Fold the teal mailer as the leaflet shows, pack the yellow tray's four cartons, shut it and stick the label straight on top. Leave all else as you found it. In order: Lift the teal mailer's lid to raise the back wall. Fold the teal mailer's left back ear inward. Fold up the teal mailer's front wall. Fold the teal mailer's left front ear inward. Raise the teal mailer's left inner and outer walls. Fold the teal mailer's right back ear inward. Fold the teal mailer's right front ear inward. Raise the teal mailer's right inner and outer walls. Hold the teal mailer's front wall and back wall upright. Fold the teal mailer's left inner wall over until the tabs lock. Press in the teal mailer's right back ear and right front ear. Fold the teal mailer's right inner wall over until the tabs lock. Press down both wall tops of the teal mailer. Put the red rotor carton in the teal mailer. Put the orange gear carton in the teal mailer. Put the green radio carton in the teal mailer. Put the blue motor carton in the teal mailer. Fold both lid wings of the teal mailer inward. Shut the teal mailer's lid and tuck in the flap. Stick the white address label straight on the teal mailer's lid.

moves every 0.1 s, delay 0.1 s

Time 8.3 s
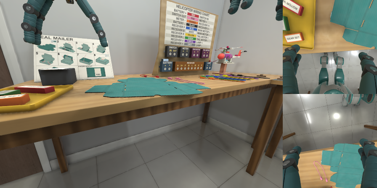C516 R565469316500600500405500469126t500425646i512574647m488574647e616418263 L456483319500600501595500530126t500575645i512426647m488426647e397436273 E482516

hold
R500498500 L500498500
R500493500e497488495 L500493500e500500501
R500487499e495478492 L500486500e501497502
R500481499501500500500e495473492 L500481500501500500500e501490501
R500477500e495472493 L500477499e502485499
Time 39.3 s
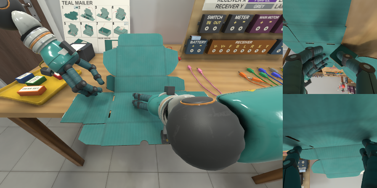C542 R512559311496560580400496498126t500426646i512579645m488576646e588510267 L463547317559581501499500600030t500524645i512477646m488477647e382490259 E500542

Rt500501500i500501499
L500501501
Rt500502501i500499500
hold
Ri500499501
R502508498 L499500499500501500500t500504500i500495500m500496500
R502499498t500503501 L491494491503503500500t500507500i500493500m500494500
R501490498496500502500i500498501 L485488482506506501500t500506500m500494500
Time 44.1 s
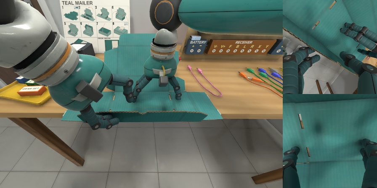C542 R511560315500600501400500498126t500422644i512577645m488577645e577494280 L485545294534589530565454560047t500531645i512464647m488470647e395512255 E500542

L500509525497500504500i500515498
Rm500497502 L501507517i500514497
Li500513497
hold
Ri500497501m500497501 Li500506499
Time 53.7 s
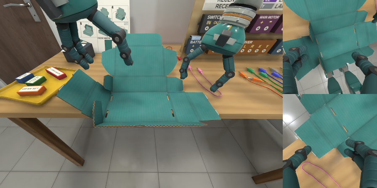C542 R544544319472595486423487562070t500451646i512539647m488537646e606489268 L481525310520596522592489464100t500559646i512442647m488442647e402484276 E500542

R513507511493522507500t500509500i500495500m500495500 L524545503503509509500
R513506511492522507500t500509500i500496500 L519546502503507507500
R513506511492522507500t500511500 L511550501
R513506511493522507500t500512498i500488498m500490498 L503549500
R513507511493522507500t500502500i500498500m500499500 L499536499
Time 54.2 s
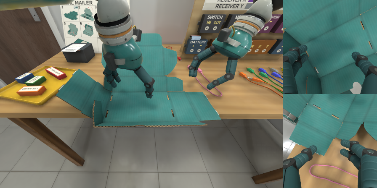C542 R550547325456589488453489588051t500463646i512531647m488531647e608492265 L491547312509597524588503452100t500559646i512442647m488442647e413492279 E500542

R513506511492522507500t500506499i500496499m500496499 L500520499
R513506511492522507500t500500501i500504501m500504501 L500513500500501500500
R510509510493521506500 L500512500
R491520510496513504500 L499512499
R472528509e482512509 L498512499
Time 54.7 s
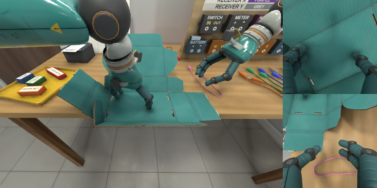C542 R556551332441581498496500600042t500470646i512529647m488529646e607498262 L491558312510596524588503452100t500559645i512442647m488441646e414497277 E500542

R476520506i500501500e487507508
Re496502502
hold
hold
Lt500501500m500502502
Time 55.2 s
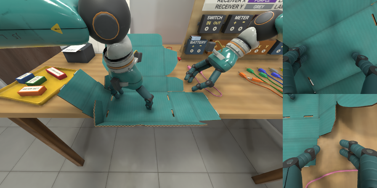C542 R548558333441580498497500600043t500469646i512530647m488530647e604500264 L491558312511596524587502452100t500558645i512442647m488441646e414497277 E500542

hold
R500499502
R500499503 Lt500502501
hold
Lm500503502
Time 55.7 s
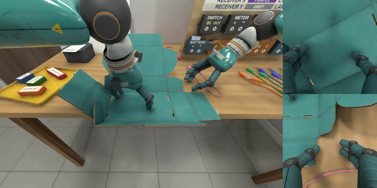C542 R548558333441580498497500600043t500469646i512530647m488530647e603500264 L492558312510596524588503452100t500559645i512442647m488441646e414497277 E500542

hold
hold
R491500498500501500500
R481500495500502499500
R478501494
R480501494 Lt500502500m500503501
